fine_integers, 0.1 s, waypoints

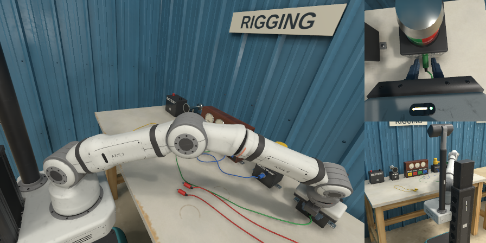R 707 -490 48, 51 1 -86, 1 -100 0, 29. Base. Camera 81 -526 497, 55 72 -42, 82 -55 13
70747,-48997,4833,-30272,-174,-8275,2851,0,0,0

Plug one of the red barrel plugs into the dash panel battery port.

70706,-49074,4903,-30274,-186,-8274,2959,-1,-1,0
